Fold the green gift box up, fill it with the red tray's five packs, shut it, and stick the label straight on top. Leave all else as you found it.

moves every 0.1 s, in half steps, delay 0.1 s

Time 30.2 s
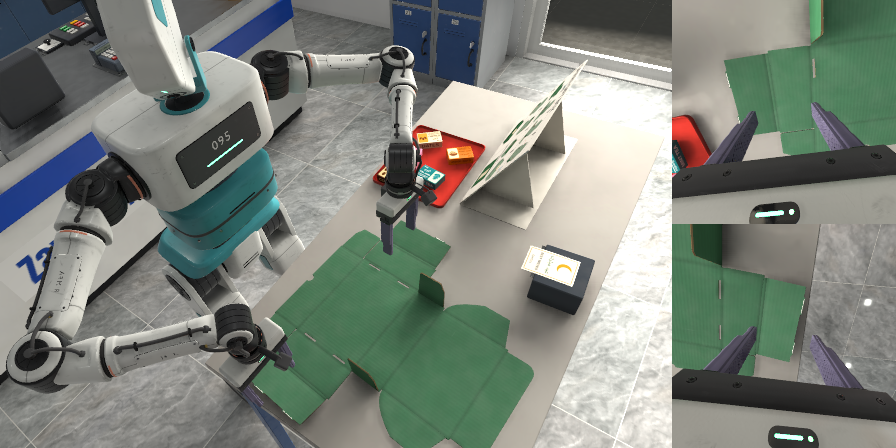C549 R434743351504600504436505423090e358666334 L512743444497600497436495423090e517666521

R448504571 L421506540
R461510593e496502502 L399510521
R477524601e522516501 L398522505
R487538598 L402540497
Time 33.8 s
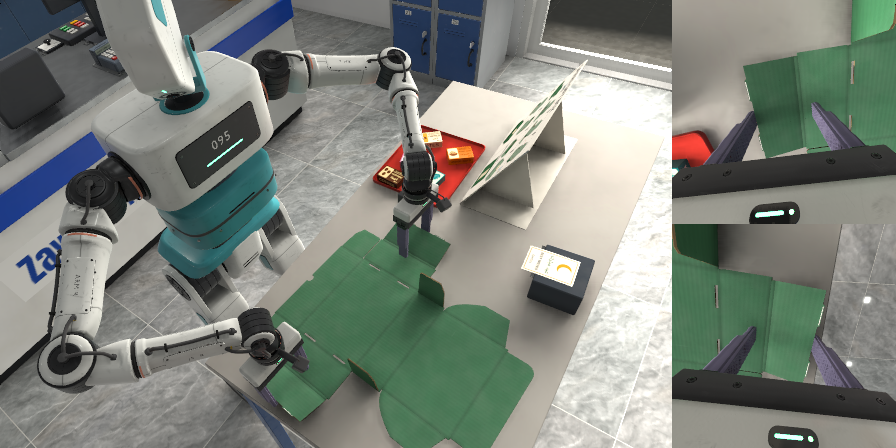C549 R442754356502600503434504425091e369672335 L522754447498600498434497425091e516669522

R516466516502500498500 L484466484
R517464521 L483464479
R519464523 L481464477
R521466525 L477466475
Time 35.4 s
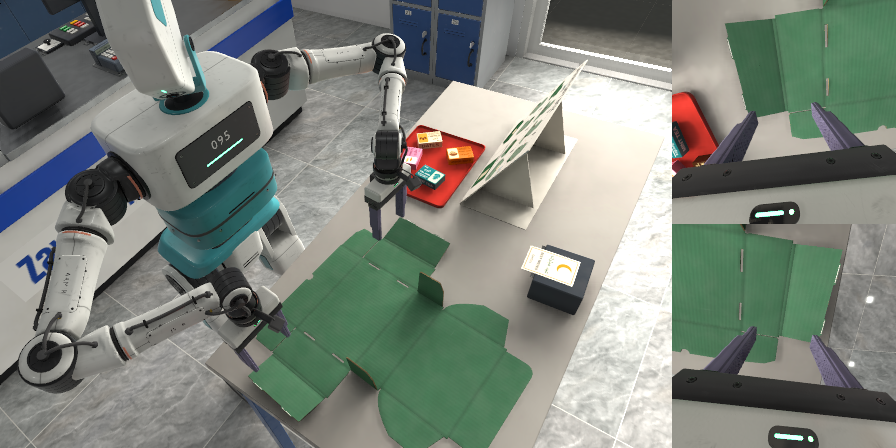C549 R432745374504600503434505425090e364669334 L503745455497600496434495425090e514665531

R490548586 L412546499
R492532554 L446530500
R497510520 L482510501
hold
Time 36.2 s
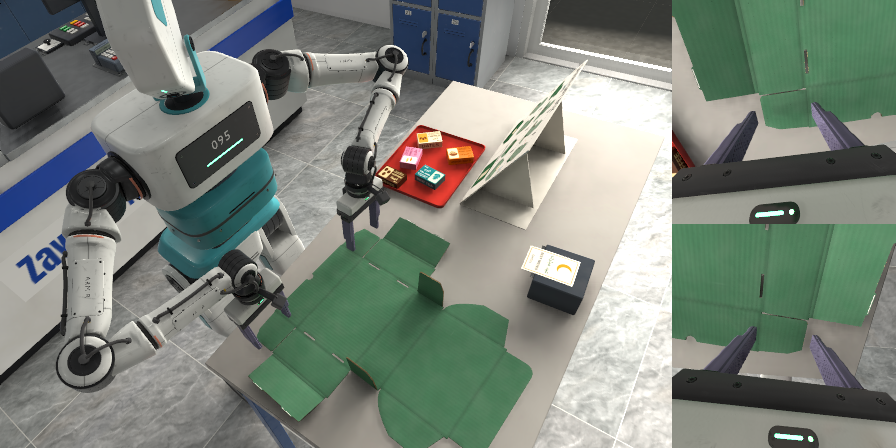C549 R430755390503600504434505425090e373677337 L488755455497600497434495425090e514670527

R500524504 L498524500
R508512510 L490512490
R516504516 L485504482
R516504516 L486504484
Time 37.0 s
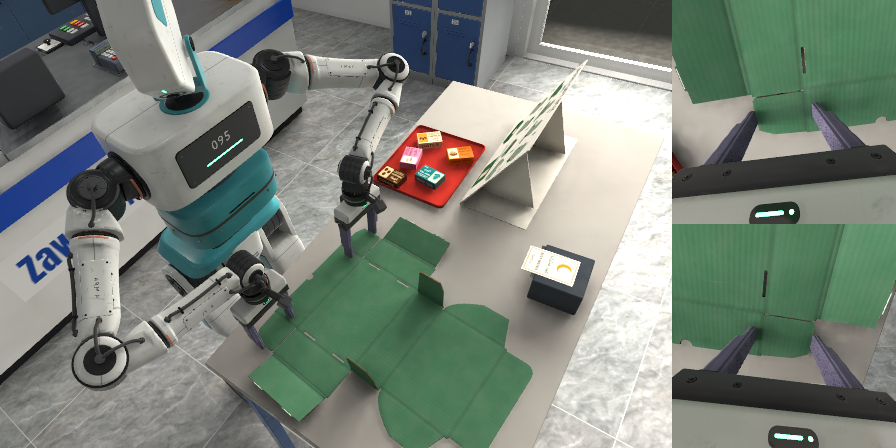C549 R431757391501600502434502425092e376680339 L486757454498600498434497425092e515674523

R514468516 L488468486496502504500
R515464520508500492500 L485464482494502506500
R519460523510500490493 L481460479488502510493
R521456525516500484500 L479456477484500514500
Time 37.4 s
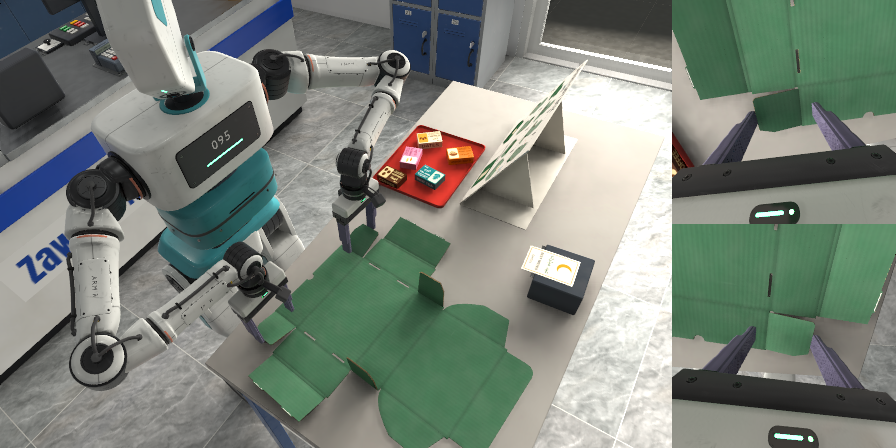C549 R433750393503600504433505426092e377678338 L485750452497600496434495425092e515671524

R523456525521498481483e464480489 L479458475479500517483
R521462525523498481500e458482489 L479462477477500519500
R516464516519500483470 L484464484479500517476
R514470516514500486500 L484470484486500514500
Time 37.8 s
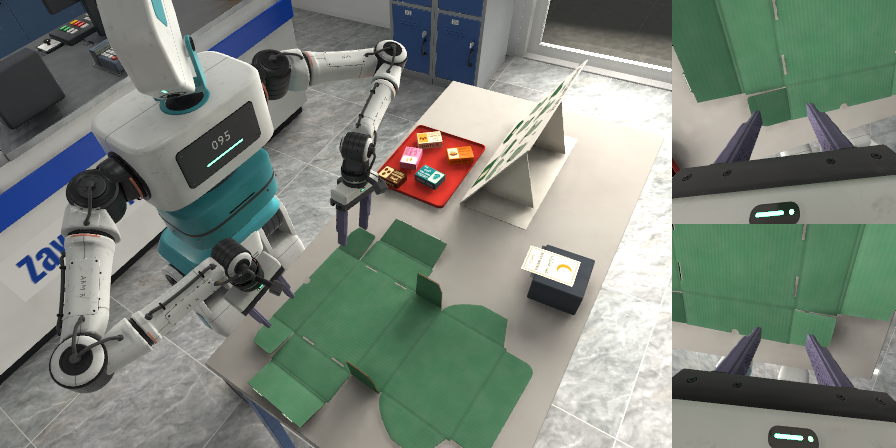C549 R437741397516597517436524427060e370674336 L481741448485597482436477427060e514667531

R515480518510500492485 L485482482492500508485
R523498525 L479498473496500504500
R531516535502500498495 L469514467498500502495e513512458
R537534543 L463534459e514526440
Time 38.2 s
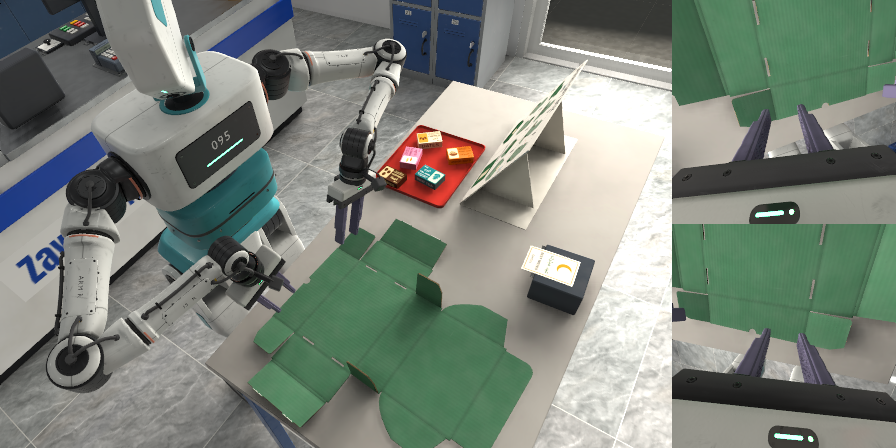C549 R441740403519596522437529428040e374676337 L476740442481596479437471428040e515668527

R543548545 L459548453
R535558539 L465558461498500502500
R523558527502500498500 L477560473
R512546514 L486548488498500502500
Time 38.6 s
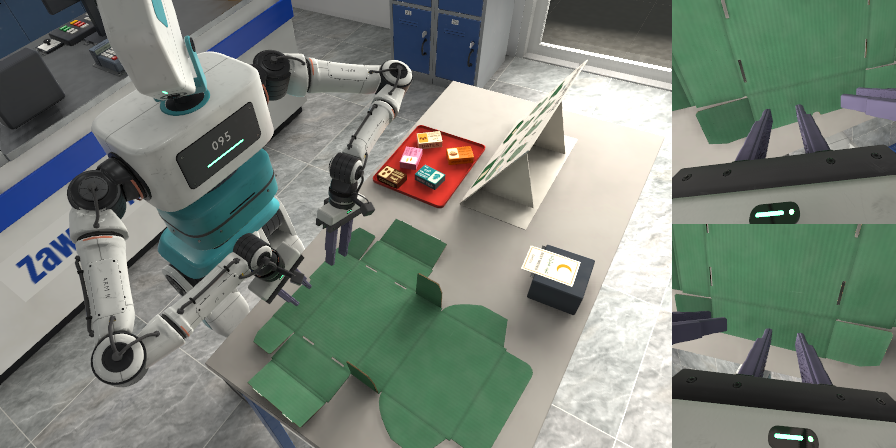C549 R449752411519595523437530428040e384685342 L469752434480595478437470428040e515677516

R504532506 L494530494
R502516502500500498500 L498514498498500500500
R500498498 L502500502
R494470492496500502500e508478492 L508472508504500496500
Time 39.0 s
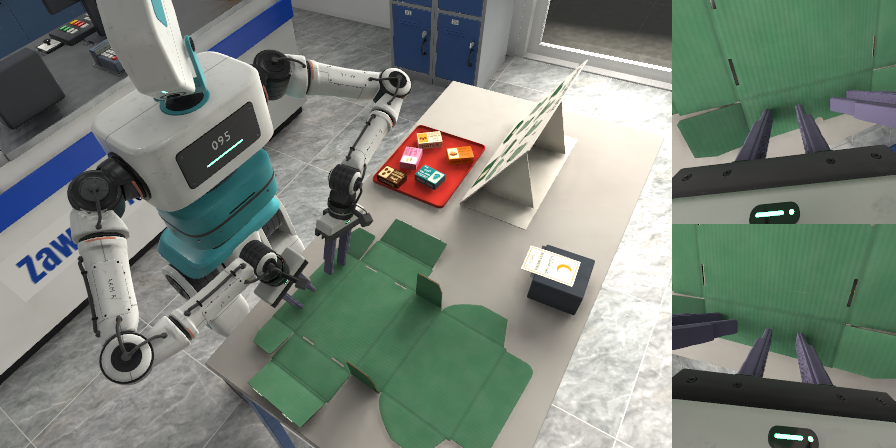C549 R449756412520595523437531429040e383687343 L468756433480595477437470429040e515679515

R487444482492500508500e518462489 L516444514508500492500
R475440463486500514500e516454484 L533438529514500486500
R468454441481500517500 L555454540518500485500
R482480417484500516500 L581480526518500485500
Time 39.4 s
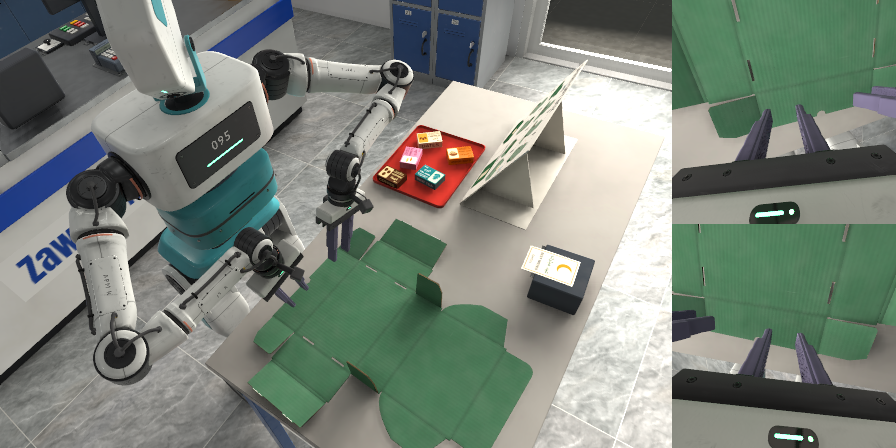C549 R445745404512598513435518426040e386678340 L475745439488598486435482426040e517672515

R501502408486500514500 L592502509516500488500
R506508438 L560506500510500492500
L520504499
L502500500
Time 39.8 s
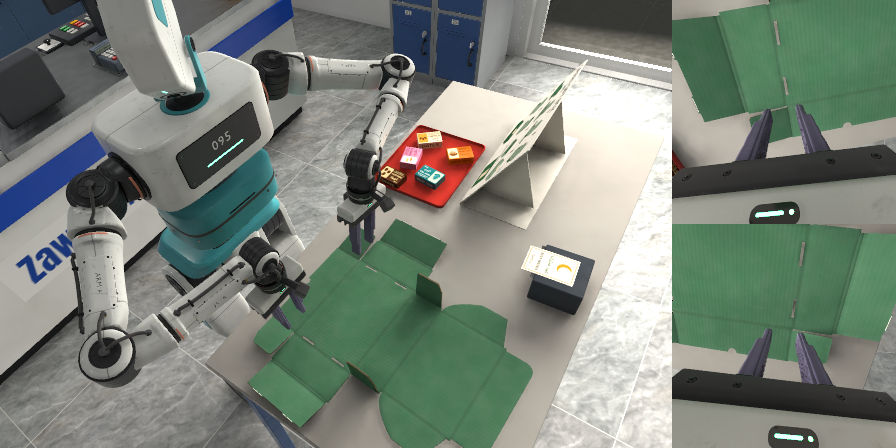C549 R445745391506600507434510425040e383675338 L488745440494600494434492425040e518670515

hold
hold
R500500500
R482506493498500502540 L500502490500516498540
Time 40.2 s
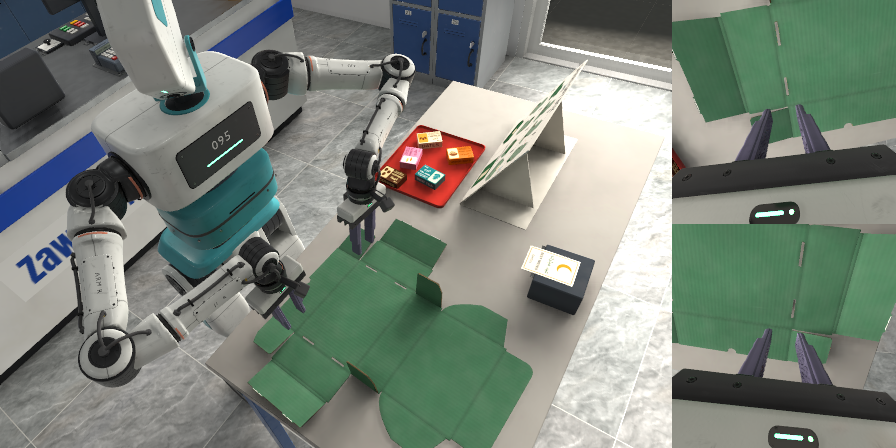C549 R445745392506600507434509425040e384675338 L488745440494600494434492425040e518670515

R452518483498498504540 L503508474498544496540
R431528474496496504540 L505510462498562496540e505496456
R425532472496496502538 L505510460500566494537
R443524480498498502500 L505510460500566494500
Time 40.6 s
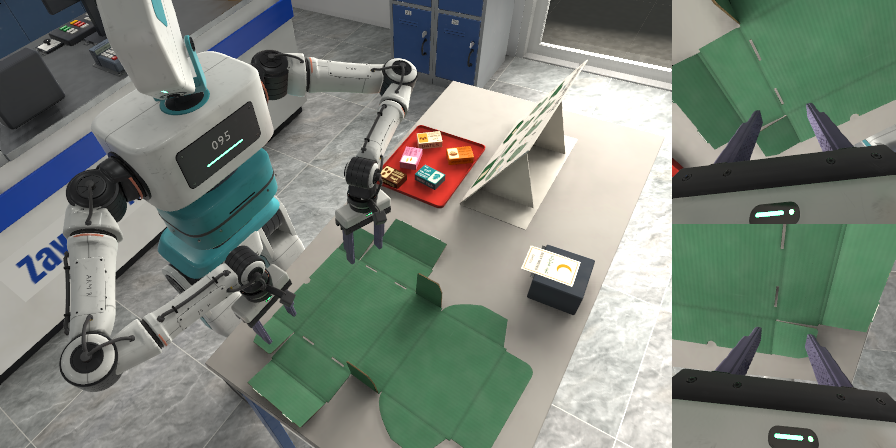C549 R432750387504600504436506424080e372675336 L489747433496600495410494457080e519670506

R472510491 L505510460500568494500
L507510460500568494500
L505510460500568494500
L505510460500568496500
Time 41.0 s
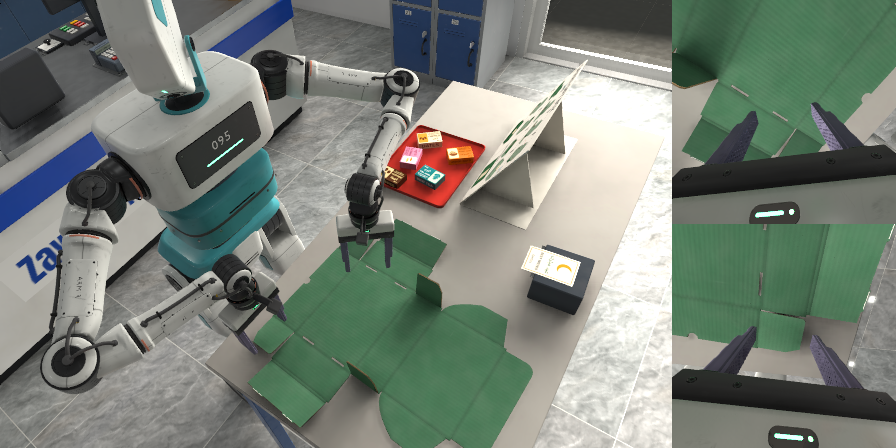C549 R428751385503600504436505423091e368675336 L490749424498600498400498508090e518670495

L505510460502568496500e495492452
L505510460502566496500e493490450
L505508458500566496500
L505518470500552498500
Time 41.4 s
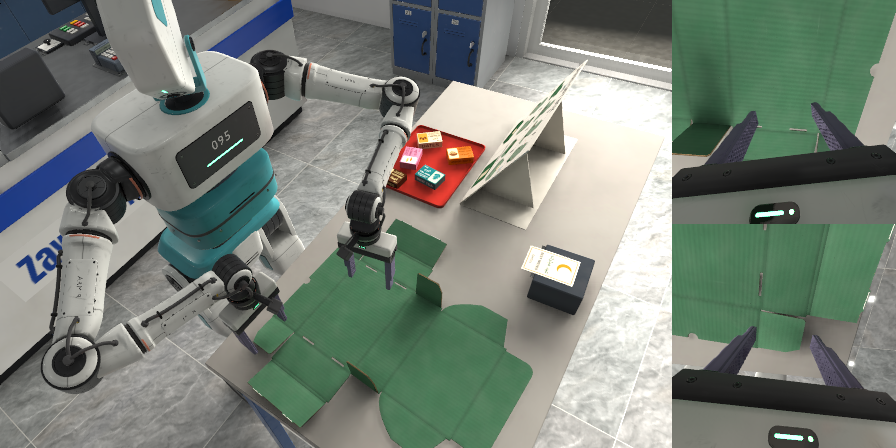C549 R429751385503600504436505423091e368675336 L491751417499600500413499550090e517669487

L502534486500526498500
L500540498
L500534500
L500522500
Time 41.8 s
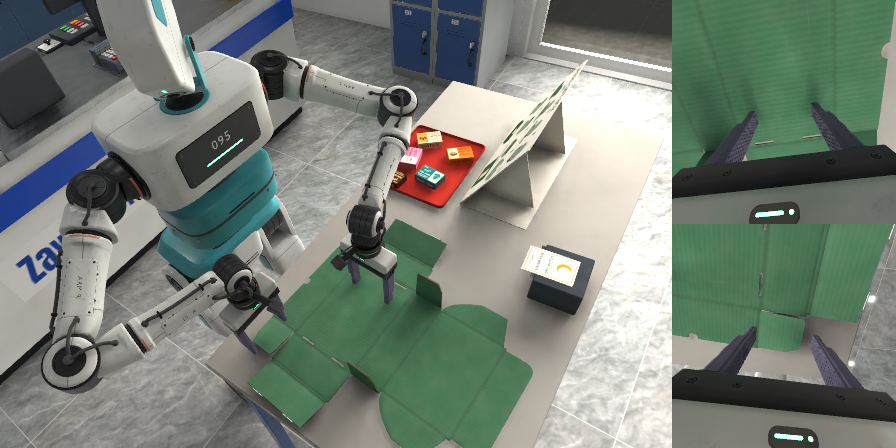C549 R429751386503600504436505423091e368675336 L492759414500600501424500565090e515672482

L500514500
L500516500
hold
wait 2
R502528498
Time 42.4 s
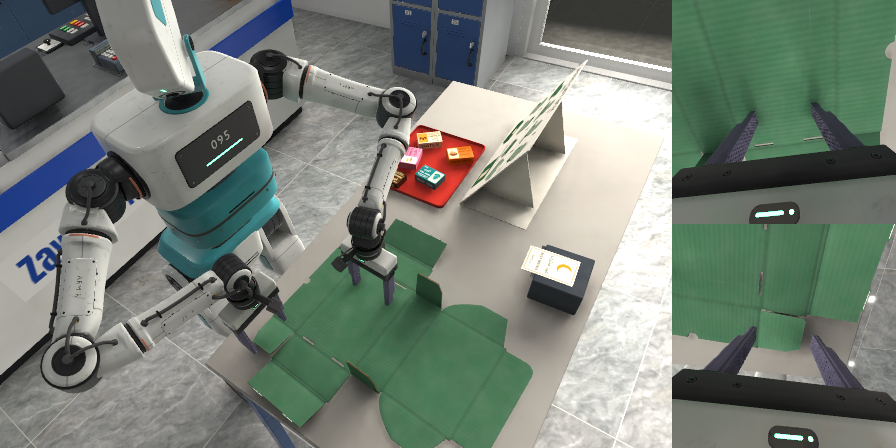C549 R428751386503600504436505423091e368675336 L492759414500600500424500565090e515672482

R504550500
R512538512
R521510521e534508505
R519492521
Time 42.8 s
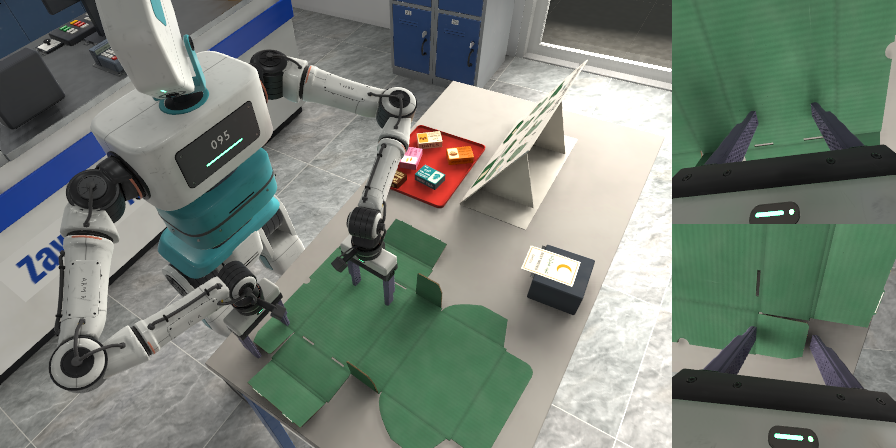C549 R429758387503600504436505423091e370679337 L492759414500600500424500565090e515672482

R514484512
R516470516504498494500
R517462519508498492493
R519458519514500488500
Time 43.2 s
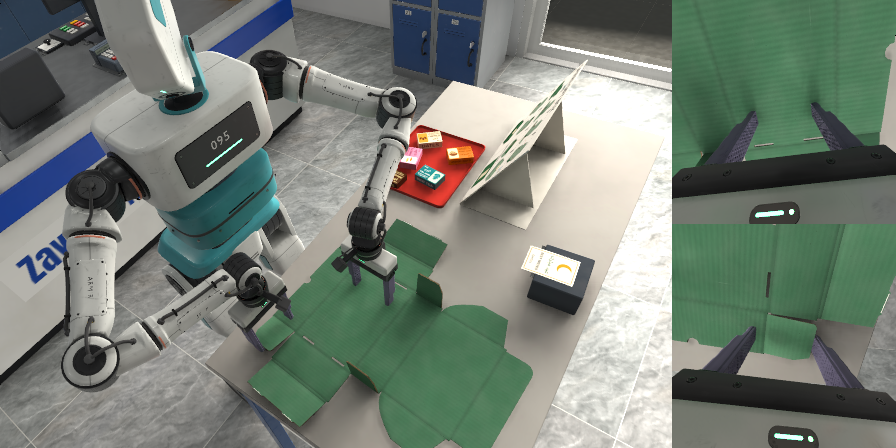C549 R432754390504600504436506423092e374677337 L492758414500600500424500565089e515672482

R520458517518500485483
R519460519521498481500
R519464519521498483479
R516472516514500488500
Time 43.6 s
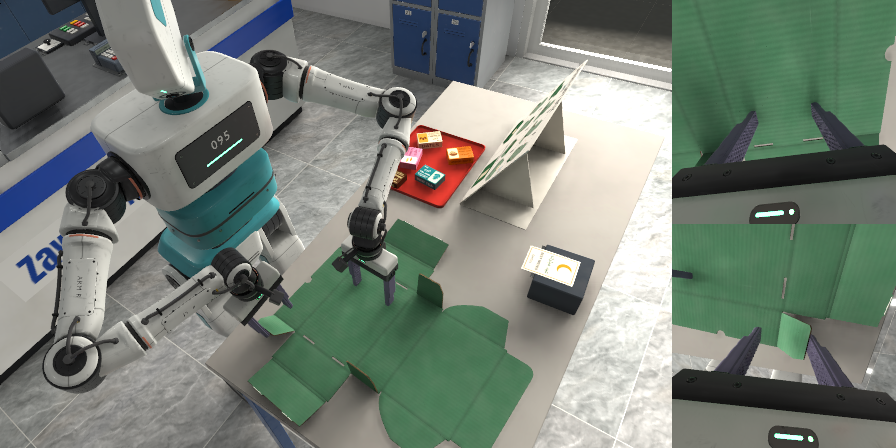C549 R435745393514598516437522425064e366674336 L492759414500600500424500565089e515672482

R517480519510500492485
R523486527
R529494535502500498495
R539518543
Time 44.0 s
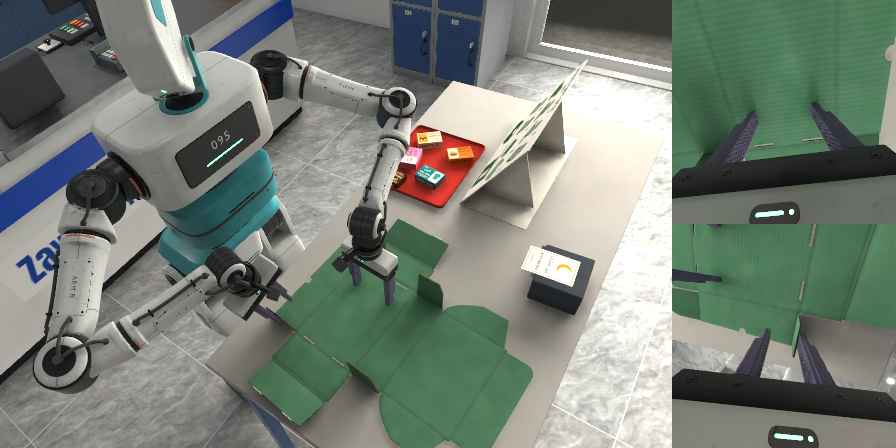C549 R439741399519596523439529427040e370675336 L492759414500600500424500565089e515672482

R541542547e565532520
R535558539
R523560525502500498500
R512550512
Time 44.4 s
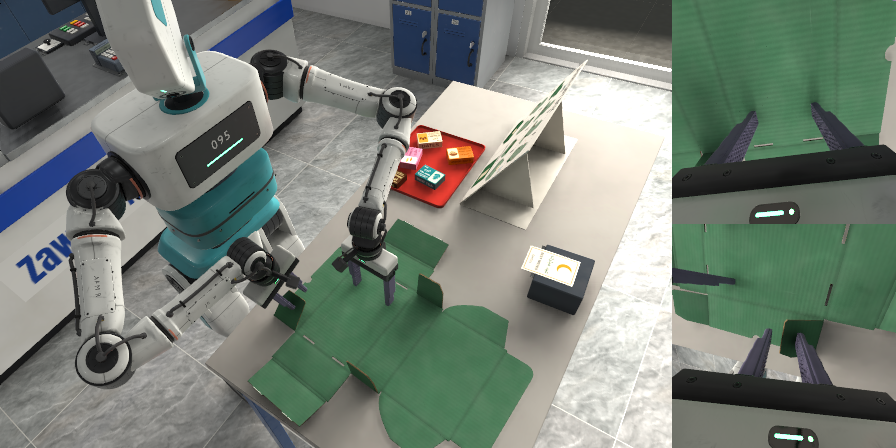C549 R447750408519596523439529427040e381683340 L492759414500600500424500565089e515672482

R506532504502500498500
R502516502
R500506500500500500500
R496480492496500504500
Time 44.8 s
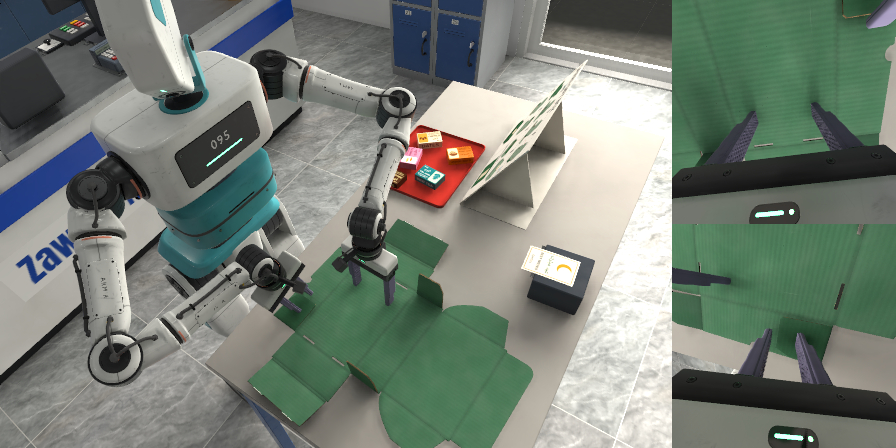C549 R448755409520595523439531427040e381685341 L492759414500600500424500565089e515672482

R487452482492500508500
R477442461488500512500
R470452439484500516500
R486478416482500515500e496458484
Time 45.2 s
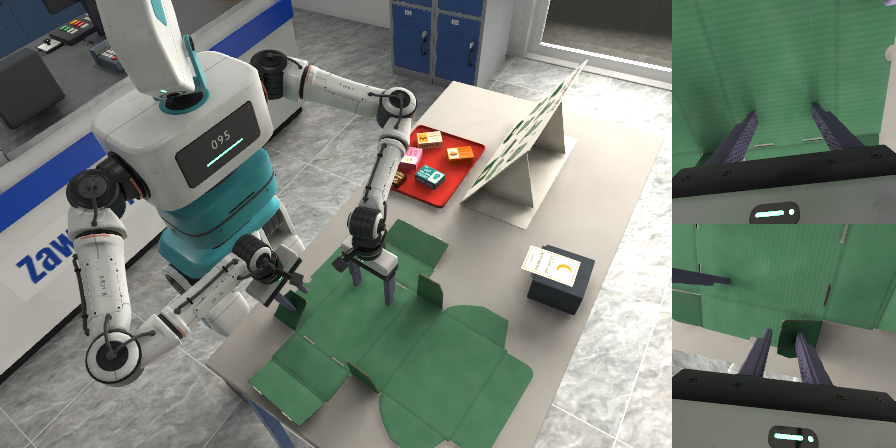C549 R444746403513598516437521425040e382678339 L492759414500600500424500565089e515672482

R505502408486500514500e496466488
R508508438492500508500e498486496
R505502476e498496498
hold
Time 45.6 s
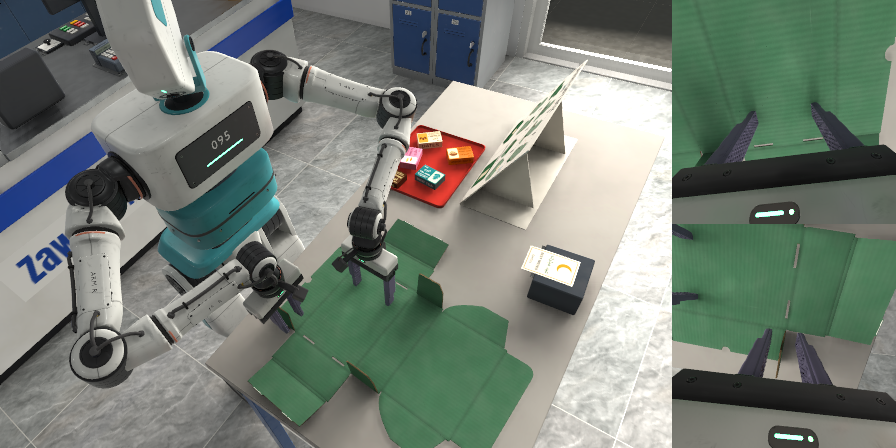C549 R444745388506600507436509424040e381673337 L492759414500600500424500565089e515672482

hold
hold
R500502500
hold
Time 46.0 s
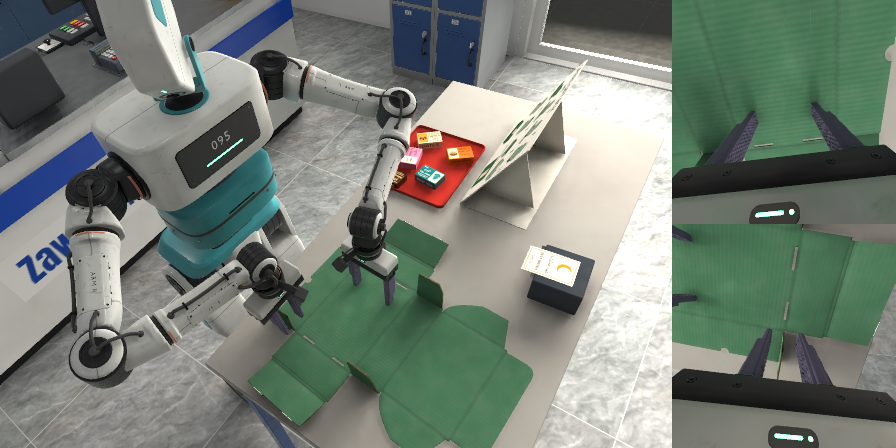C549 R444745388506600507436509424040e381673337 L492759414500600500424500565089e515672482

R500504500
hold
R502502500
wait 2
R518504499498472500540 L498486502
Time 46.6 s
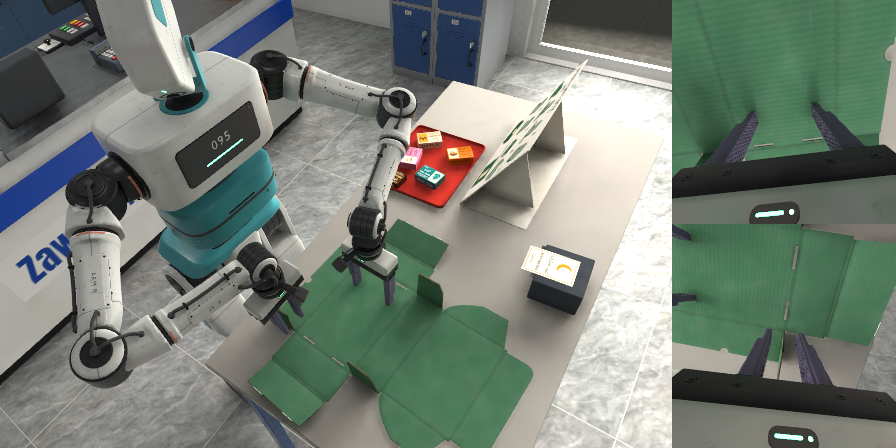C549 R444745388506600507436509424040e381674337 L492759414500600500424500565089e515672482

R534510497494442500540 L496462506500494500500
R538510499494432500540 L497462524498470500500e511480526
R538510499494432498540 L497482550498444502500e513490550
R538510497494432498533 L494494560498434502500e510502560
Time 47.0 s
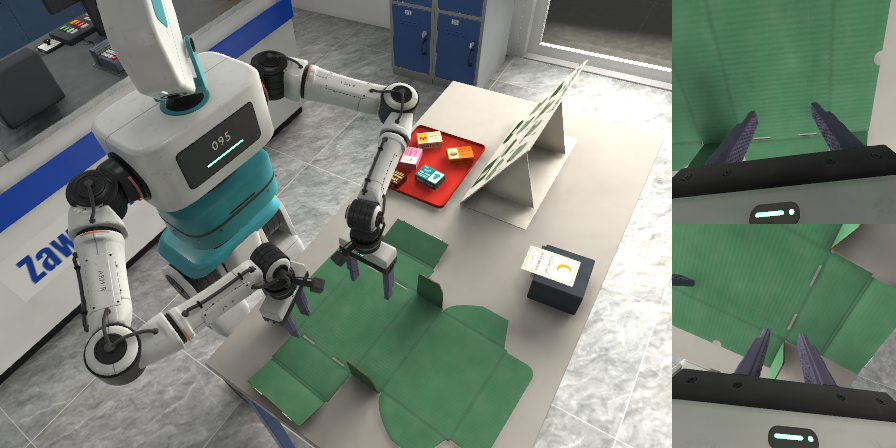C549 R451747388504600506471506404068e390673339 L491753417500600500415500552090e518670488

R538510497494432500500 L492496562500432502500e508504562
R538510499494432500500 L492494562500432502500e504504560
R540510499494432498500 L492496562500432504500e502502564
R538510499496432500500 L492498562500432504500e500500564
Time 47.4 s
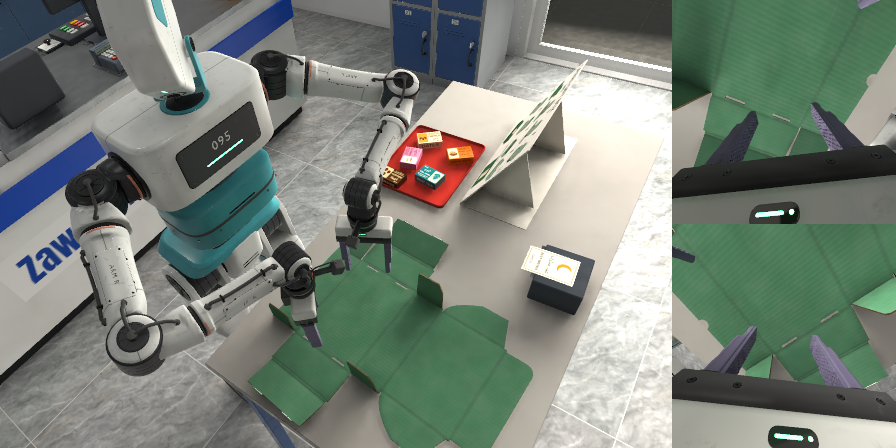C549 R459749388502600503523502403090e399671342 L490751431499600498400499503090e519670502

R538510499496432500500 L494496560500432504500
R538510499496432500500 L494496560502432504500
R536514499496436502500 L492496560502432504500
R522526499498460500500 L492496562502432504500
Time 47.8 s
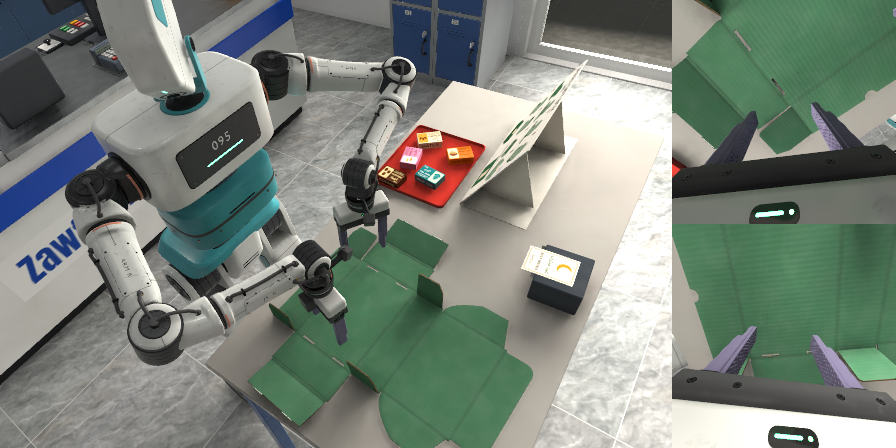C549 R468751387500600501568501426090e407670347 L488750444498600497412497453090e517670517

R508538498 L494496558500436504500
R500538498 L495498536500460502500
R498530500
R500520500
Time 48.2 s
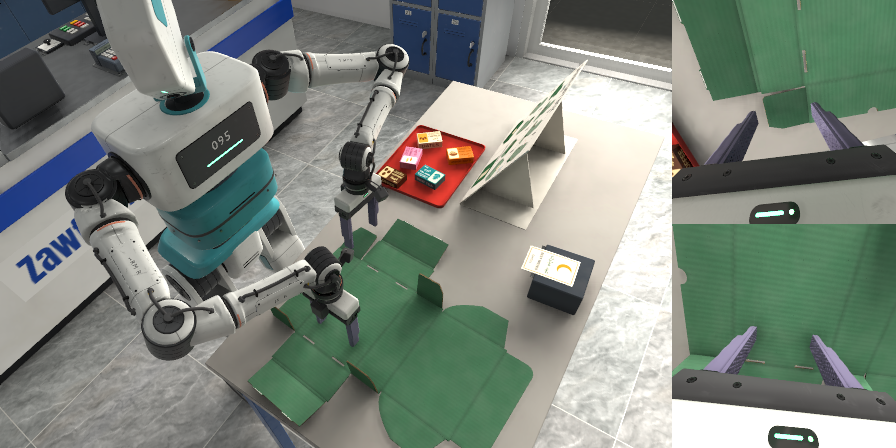C549 R469758387500600500576500435090e407674348 L487750454497600496435495424090e515670526

R500516500500500500500
R500518500
Re502500502
hold
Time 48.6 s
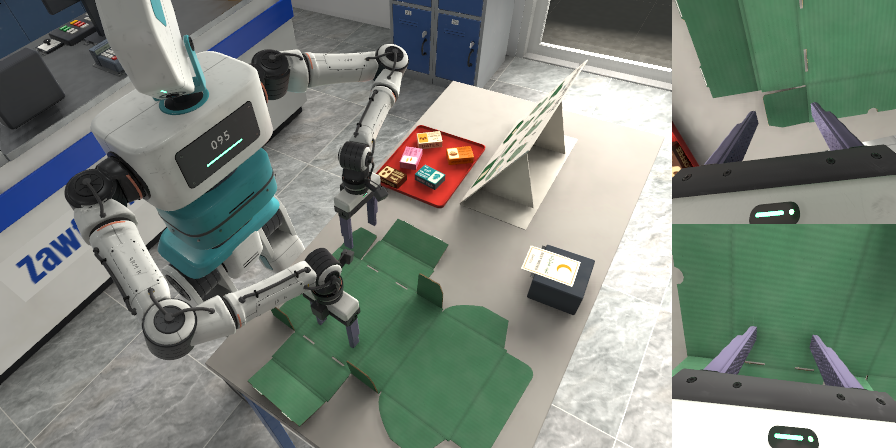C549 R469758387500600500576500435090e408673348 L487750454497600496435495424090e515669526

hold
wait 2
L502500498
L504500498
hold
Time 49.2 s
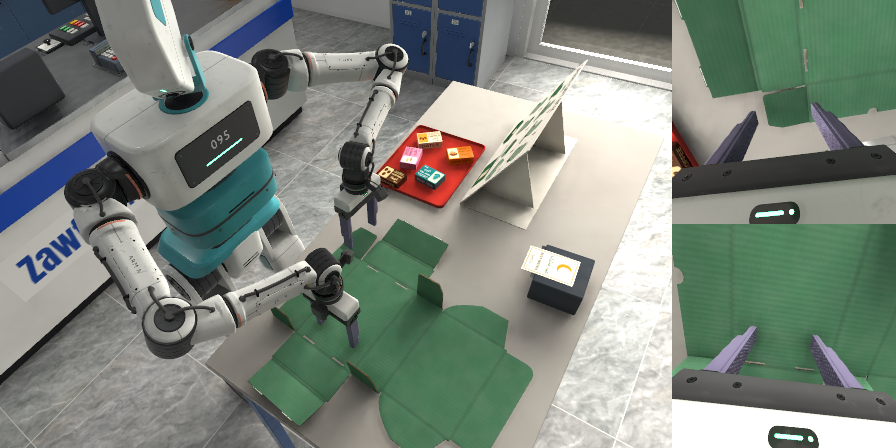C549 R469758387500600500576500435090e408673349 L487750454497600496435495425090e515669526

hold
hold
L500526498
L498548496
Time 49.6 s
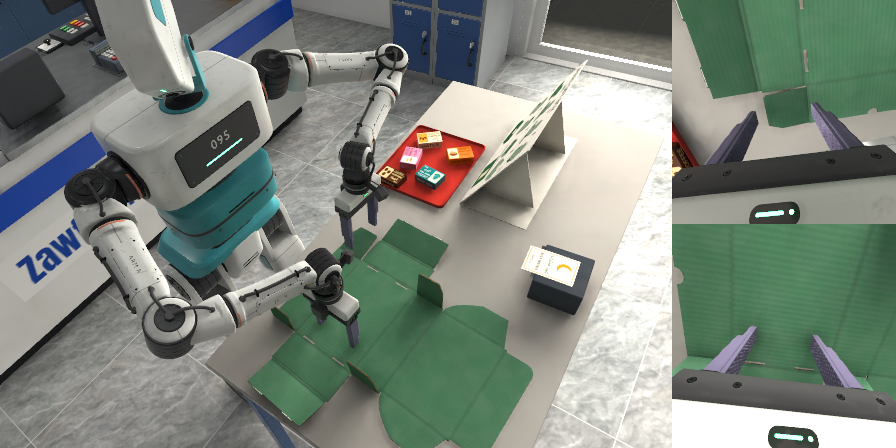C549 R469758387500600500576500435090e408673349 L487752454497600496435495425090e515670526

L488536488
L481510475
L479486475498498504500
L483468477492500508495
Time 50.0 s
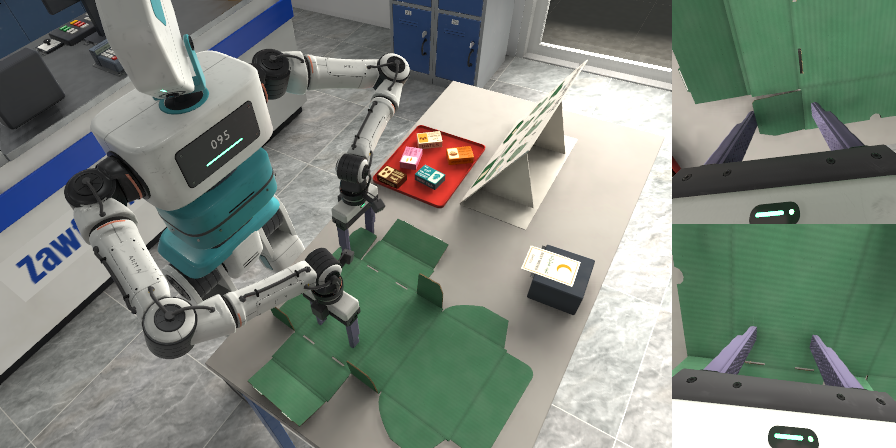C549 R470758387500600500576500435090e408673349 L484755451497600497435495424091e515674521

L483458475486500512500
L483458475482500515484
L483462475479502517500
L485466482482502515470e495476536
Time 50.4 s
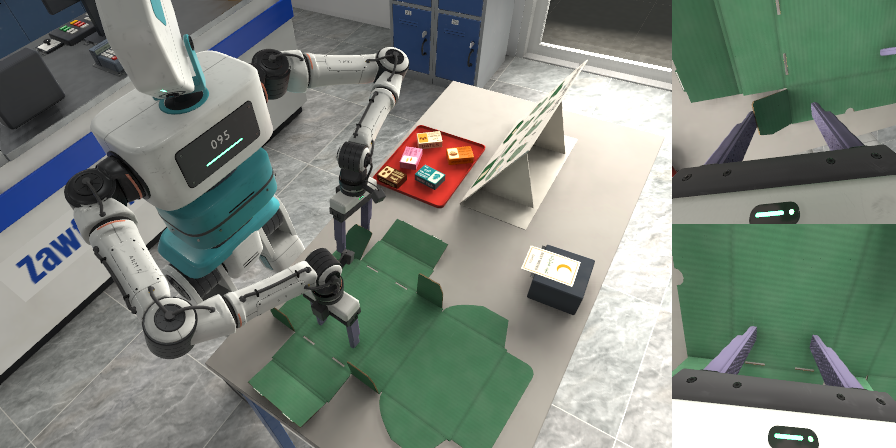C549 R470758387500600500576500435090e408673349 L481746447488598486436481425075e515670527

L485474480486500514500
L485480480490500510485
L479486473
L471494465498500502495
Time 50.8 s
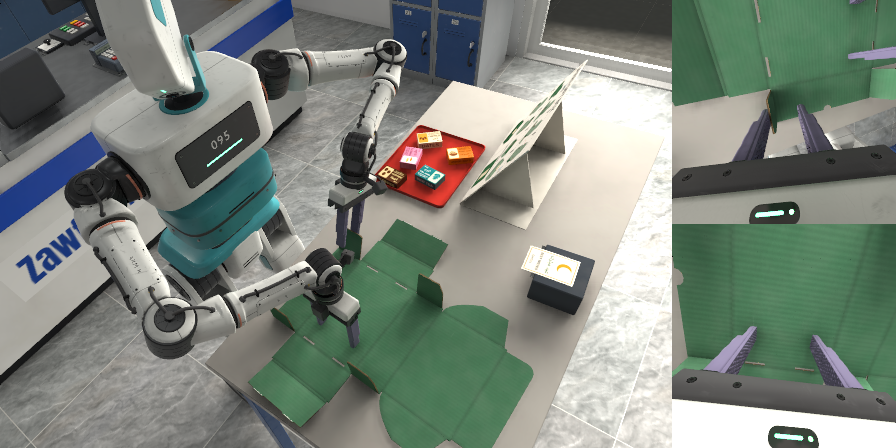C549 R470758387500600500576500435090e408673348 L477741442481596478438471427045e515668527

L463518455
L459544451
L467558461
L479560473498500502500
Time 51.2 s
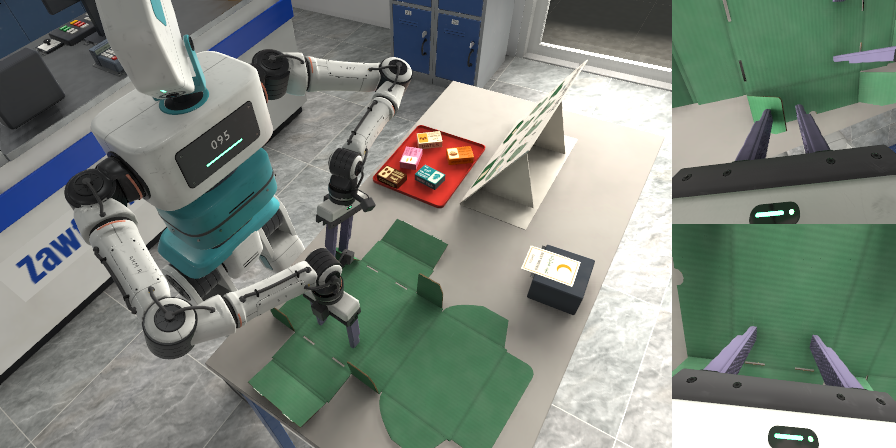C549 R470758387500600500576500435090e408673348 L469749433481596478438471427040e516676514

L488548486
L496534494
L500518498
L502506500
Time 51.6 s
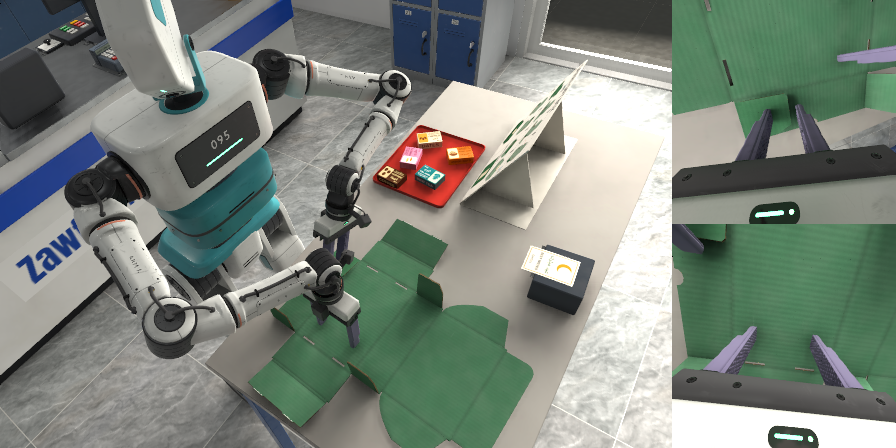C549 R470758387500600500576500435090e408673349 L467755431481595477438470428040e515680512

L508480506504500498500
L516452514508500494500
L535442529512500488500e514456498
L557454540518500485500
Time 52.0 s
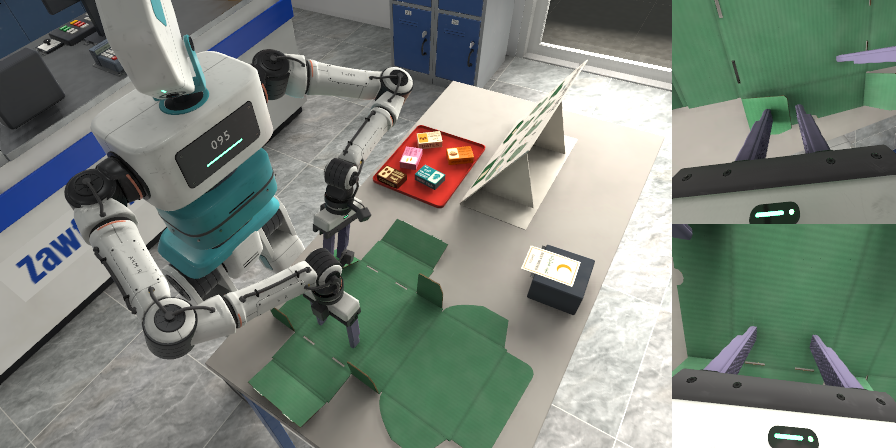C549 R470758387500600500576500435090e408673348 L469748433484597481437475427040e516677512

L581480526518500485500
L592502509514500488500
L562508500510500494500
L522502499
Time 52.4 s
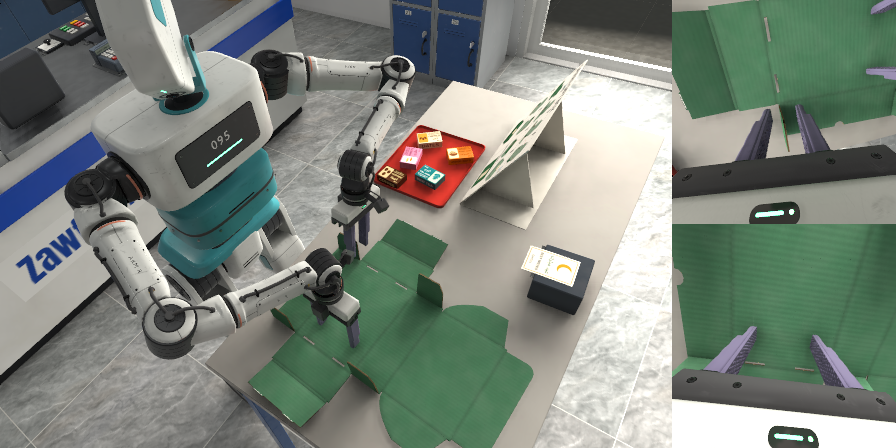C549 R470758387500600500576500435090e408673348 L487745438494600493435491424040e518670512

hold
hold
L502502500
R498514502 L502502500500504498540
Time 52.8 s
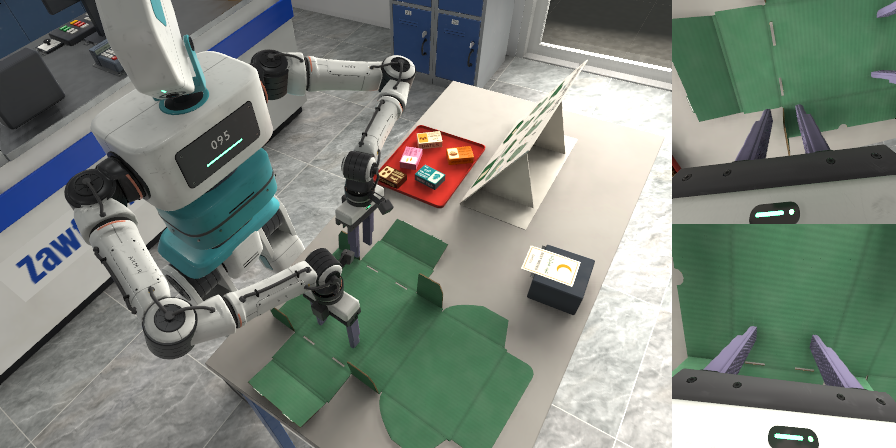C549 R470758387500600500576500435090e408673348 L487745438494600494435491424040e518670512

R498494502 L496498504500526496540
R502470506 L490492508498552496540
R527468531 L488490512498566494540
R554488562 L488490514500568494540
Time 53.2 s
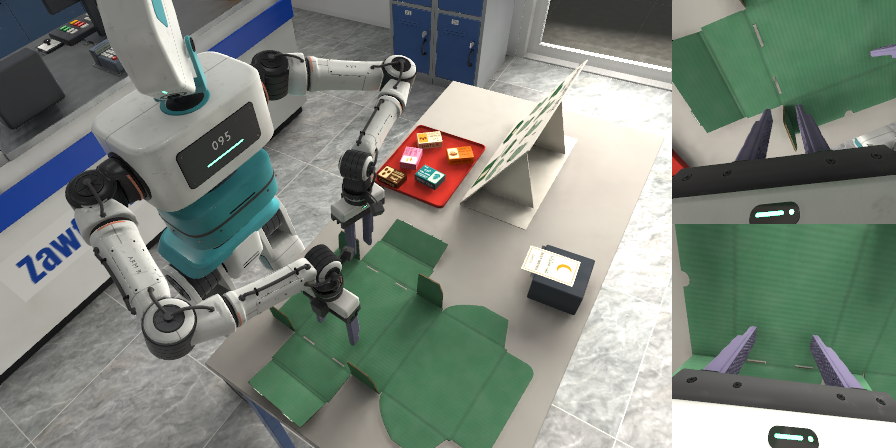C549 R471755388500600500576500435090e408672348 L486744439495600494417493444046e518669512

R566504578500498500500 L488490512502568494540e506480490
R566506576 L488490512502568494521
R543514549 L486490512500568496500
R517526519 L486490512502568496500
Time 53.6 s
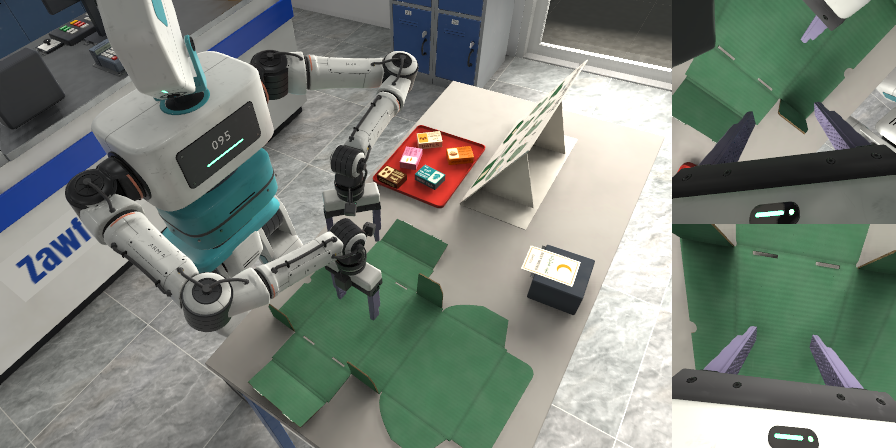C549 R484756405500600500576500435090e423674363 L482741442498600497400498499099e519666511

R502534500 L486490512502568496500
R500532498 L486490512502568496500
R498530498 L488490512502568498500
R498536498 L490492510504566498500
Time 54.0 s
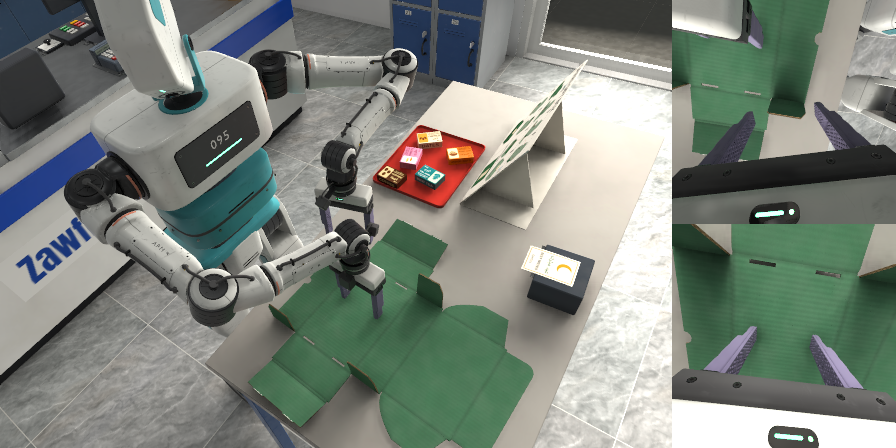C549 R485758405500600500576500435090e423676364 L479738445499600499413500549099e520664509

L496496506502542498500
hold
hold
hold
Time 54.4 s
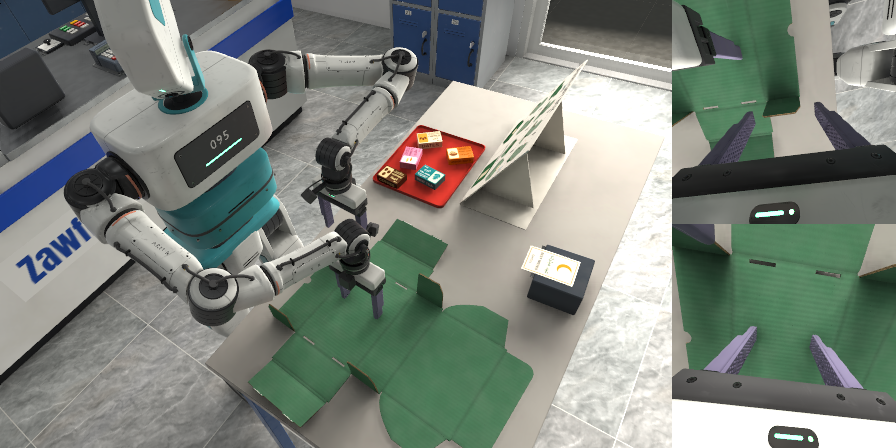C549 R485759405500600500576500435090e423676364 L478738446500600500423501564099e520663508

hold
hold
L504502498
hold
L504502498
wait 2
L510544494
L518580489e494528490
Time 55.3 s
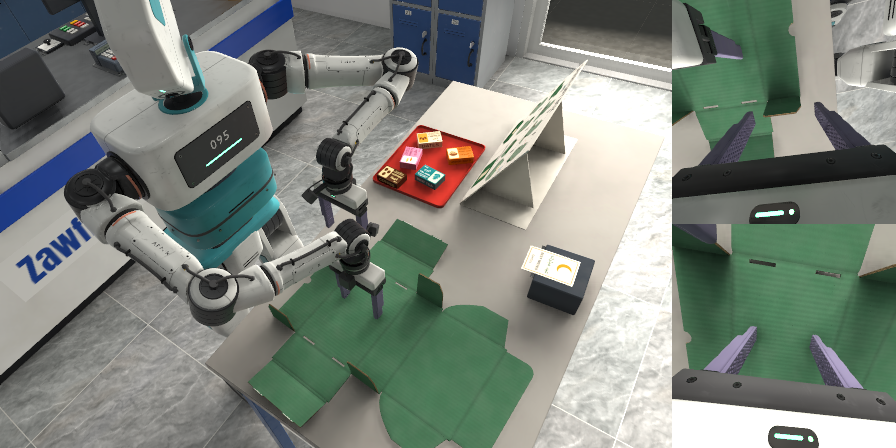C549 R485759405500600500576500435090e423676364 L479741446501600500423501564099e519665508

L520560485
L523514481
L523484481
L525472481
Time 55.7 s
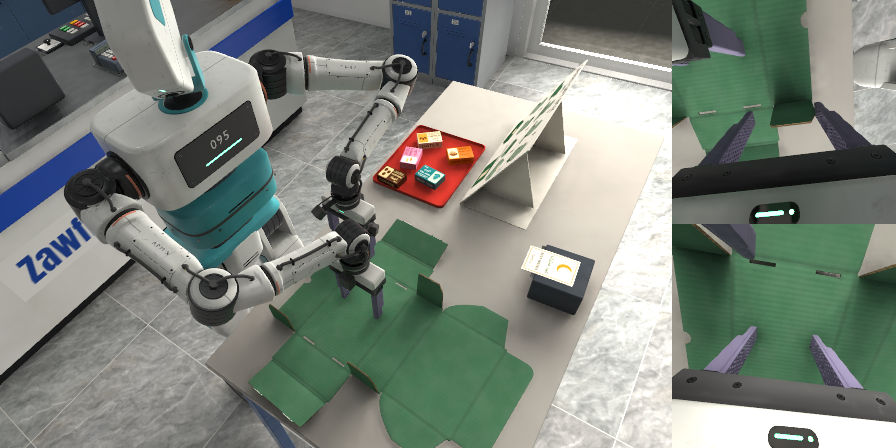C549 R485759405500600500576500435090e423676364 L482748443500600500423500564100e519667507

L531466475
L537464469
L547470461498500498500
L555478456
